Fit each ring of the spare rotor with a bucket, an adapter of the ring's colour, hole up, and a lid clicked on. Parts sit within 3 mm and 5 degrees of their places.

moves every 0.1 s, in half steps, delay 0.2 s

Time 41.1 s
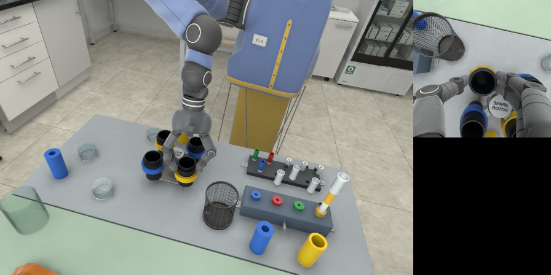C540 R499636383497597476400499510051t500463676i515536678m485537678e441521487

R503506501499500498500
hold
Rt500514497i500490498m500489499
R503502501t500505499i500497500m500496500
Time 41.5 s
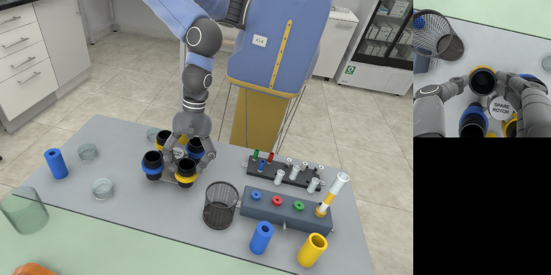C540 R499638383496597475400499510051t500463676i515536678m485537677e441522487

R503500501t500499500i500501500m500501500
R503500501t500498500i500502500m500502500
Rt500498500i500503500m500503500
R503496503
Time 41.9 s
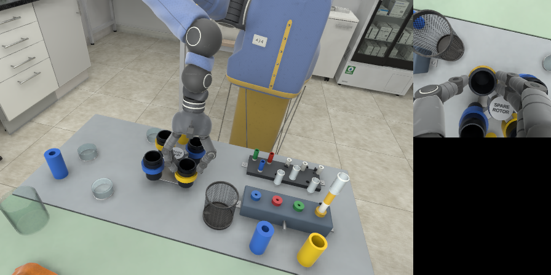C540 R499638383497597475400499510054t500461677i515537678m485538677e441522487

R505492503t500499500m500502501
R504476501i500501500m500502501
R506458498t500499500i500501500m500501500
R518436490500498500500t500499500m500499500
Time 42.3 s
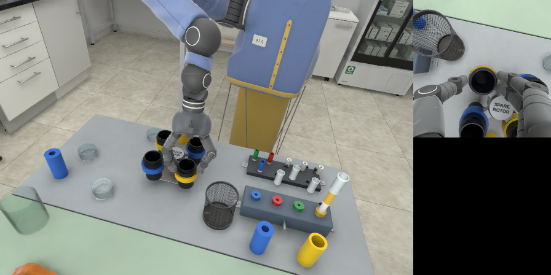C540 R499638383497597475400500510058t500459677i515540678m485540677e440522487

R535422479500496500500t500499500i500501500m500499500
R562434464498494501500t500499500m500500501e549466470
R581454450498492501500
R591476442498492501500
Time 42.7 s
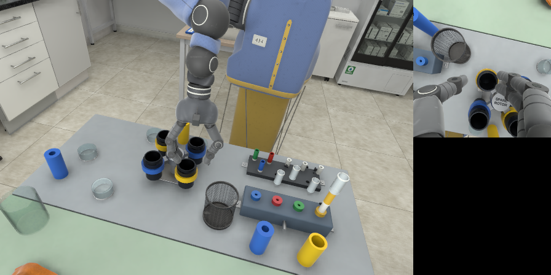C540 R503624380498597475400500508059t500459676i515540678m485540678e443516488

R593492442498492501500
R593502442496492501500
R593504442496490499500
R593504444496490499500
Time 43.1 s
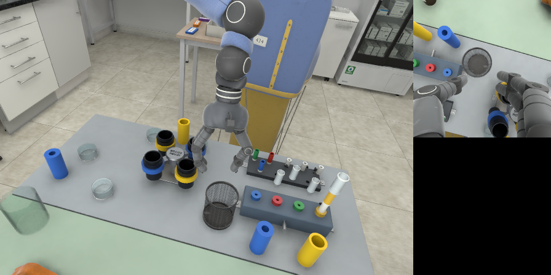C540 R522621367499597474400500502060t500458676i515541678m485541678e458513477

R595504441496490499500e579514444
R595504441496492499500
R593504442496492499500
R593506442496492499500
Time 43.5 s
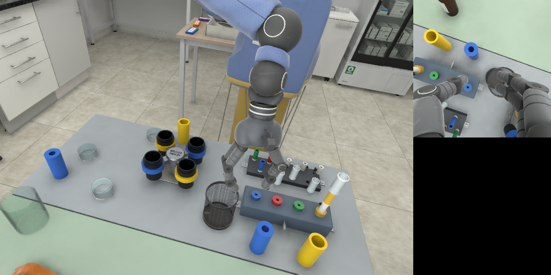C540 R542622355501596472400500495060t500458676i515541678m485541678e474515465

R593506442496490501500
R593506444496490501500
R593506444496492499500
R590508445496492499500
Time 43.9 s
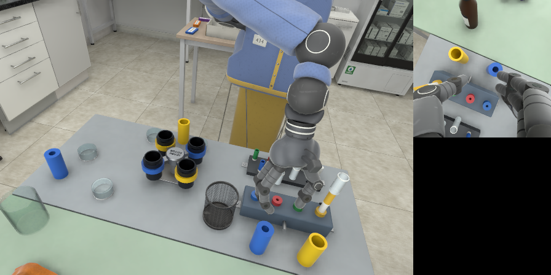C540 R561624342503596471401500488060t500458676i515541678m485541678e493518455

R583512449496492499500
R562520464
R537526478498496501500
R514520491
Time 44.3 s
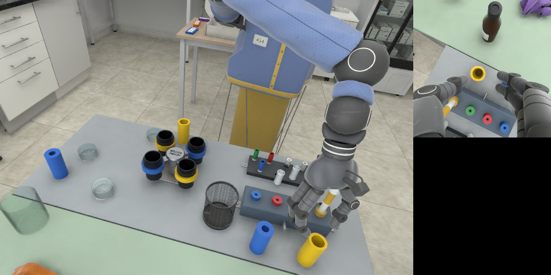C540 R580626331506595470402500483060t500458676i515541678m485541678e512524447

R502510499
R499502504497500499500
hold
hold
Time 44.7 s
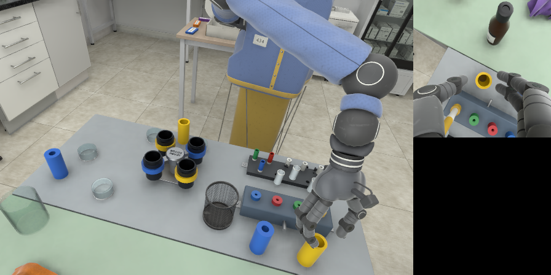C540 R583630328505595469402500481060t500458676i515541678m485541678e518528445

hold
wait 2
R499498503
hold
hold
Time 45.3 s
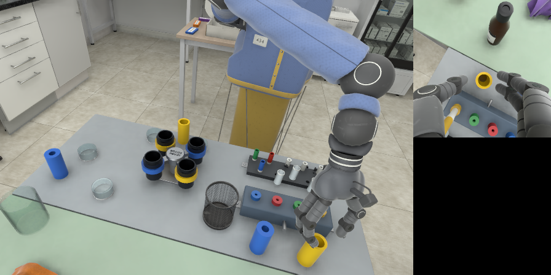C540 R582631329506595469402500481060t500458676i515541678m485541678e516528445

hold
R497510503t500505500i500495500m500494500
R494524502
R496532501t500505500i500495500m500494500
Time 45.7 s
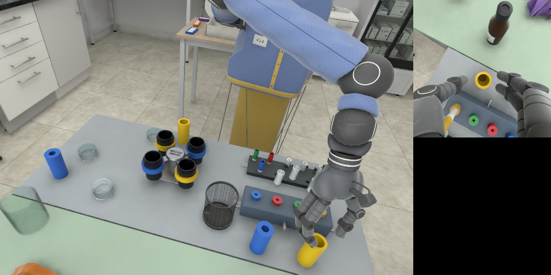C540 R582631329506595469402500481060t500458676i515541678m485541678e516528445

R499528503t500505500i500495500m500494500
R501522504t500505500i500495500m500494500
R501514504t500505500i500495500m500494500
Rt500505500i500495500m500494500
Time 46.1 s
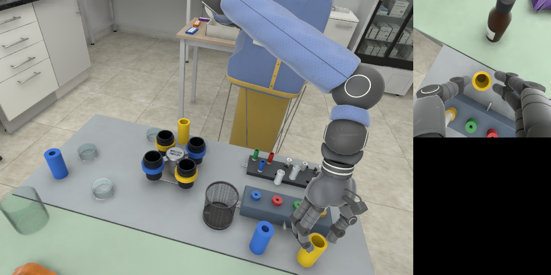C540 R581637329506595469402500481046t500465677i515534678m485533678e515531444

Rt500505500i500495500m500494500
Rt500501500i500495500m500499499
Rt500499500i500495500
Rt500505498i500498499m500495498
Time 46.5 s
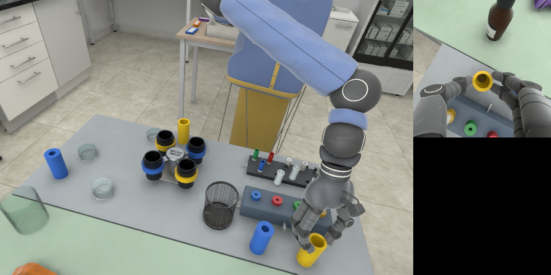C540 R581639329506595469402500481037t500469677i515529678m485528679e515532444

Rt500511497i500496498m500492498
hold
Ri500495499
Rt500508498m500492498
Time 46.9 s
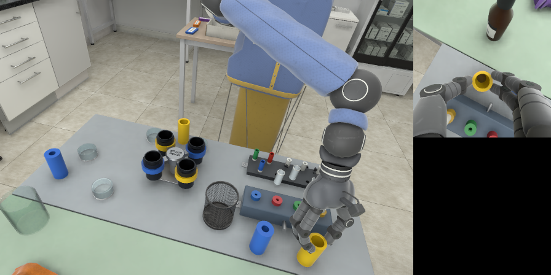C540 R581639329506595469402500481035t500470676i515528678m485527678e515532444

hold
R501494502
R501478502
R501456502t500509497i500494498m500491498
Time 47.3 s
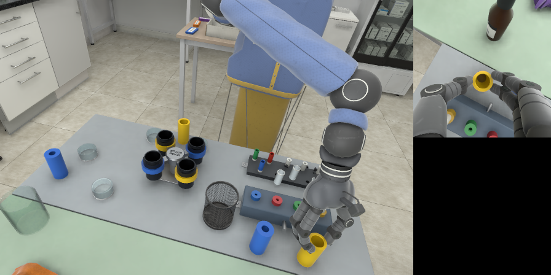C540 R581639329506595469402500481035t500470676i515528678m485527678e515532444

R497430505
R490412509
R474402518500504500500t500510498
R459406530500508500500
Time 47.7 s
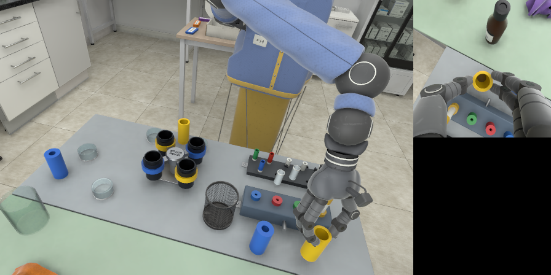C540 R580628329506595468402500481035t500470676i515528678m485527678e514527445

R443422539500510500500t500510497i500493498m500490497
R433436546503510501500t500511496m500489497
R420452554503512501500t500512496i500492498
R417466557502512499500
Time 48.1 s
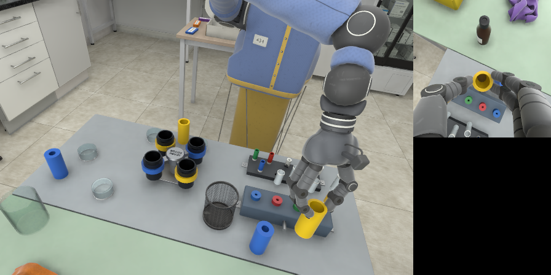C540 R570610336504595468401500487034t500470676i515528678m485527678e506515452

R414478560502512499500t500511497
R412488561503510501500
R414494560503510501500
R414496560503512501500
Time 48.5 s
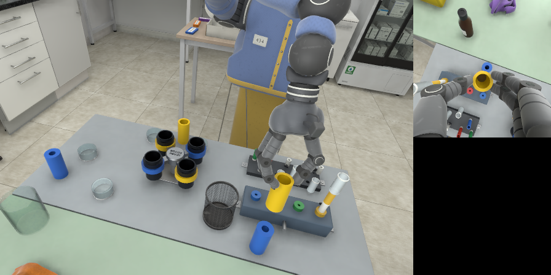C540 R552604348502595468400500495034t500471676i515528678m485527678e489508461

R414498560503512501500
R414498560502512499500e426494550
R414498560502512499500
R414498560503512501500
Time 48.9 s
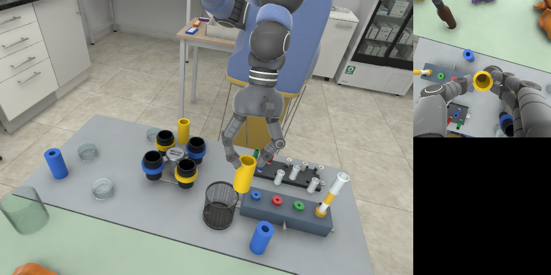C540 R535604359499595468400500503034t500471676i515528678m485527678e471506472

R416498560503510501500
R416496560501510502500
R417500557501510502500
R426506552502510499500
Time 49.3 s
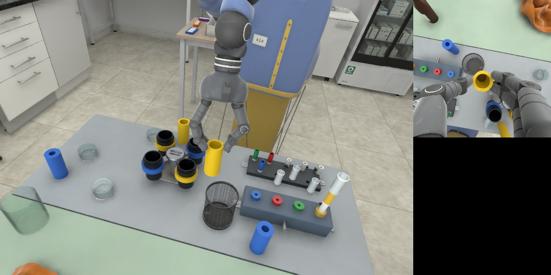C540 R514604373496595469401500512034t500471676i515528678m485527678e455505484

R447516538502508499500e460514533
R468524525503506501500e478512517
R489520512
R501508502
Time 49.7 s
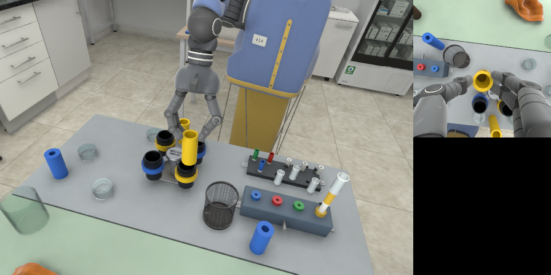C540 R500606382495595469402500518034t500471676i515528678m485527678e443506495

hold
hold
hold
hold
hold
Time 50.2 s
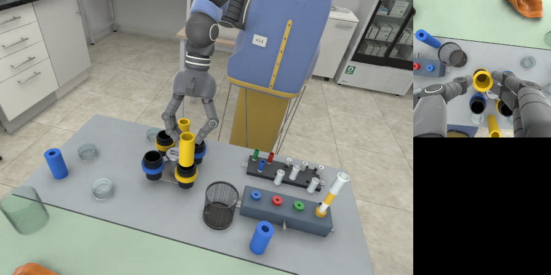C540 R498609383494595470402499519034t500471676i515528678m485527678e442507496

R506496500
hold
hold
hold
R506502500
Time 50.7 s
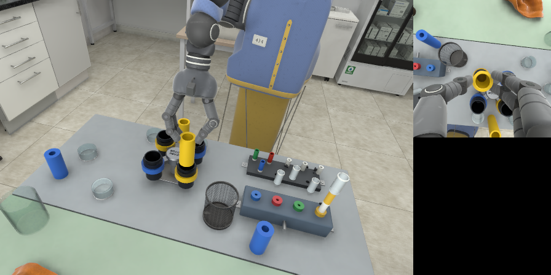C540 R498609383494595470402499519034t500471676i515528678m485527678e442507495

R508508500503500501500
R509516501
R504524501
R503546501
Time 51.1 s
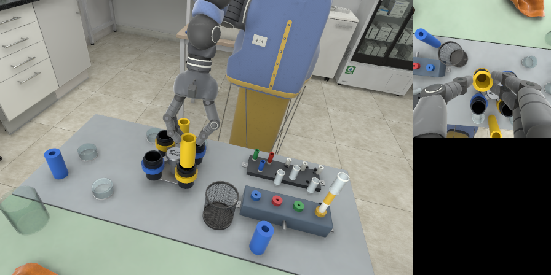C540 R499610383493596471402499519034t500471676i515528678m485527678e443507494

R501564502
R503572501
R503568501
R505552503e492530488
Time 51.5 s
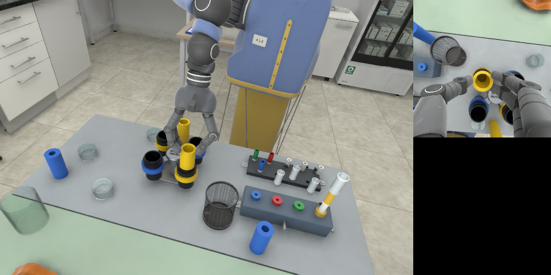C540 R499622383493596472402499519034t500471676i515528678m485527678e442512492

R503536503e495520491
R505516503
hold
hold
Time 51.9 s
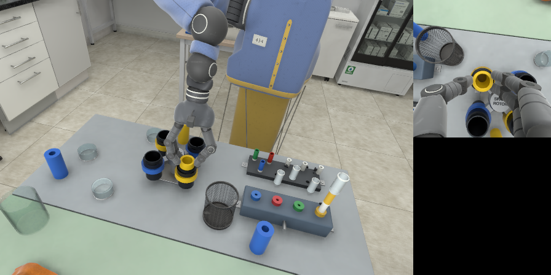C540 R499631383493596471402498519034t500471676i515528678m485527678e441518489

hold
R502504499t500505499i500496499m500494499
R504502499t500501500i500499500m500500501
Rt500499500i500502500m500502500
R504500501t500498500i500503500m500503500
R503498501t500496500i500504500m500504500
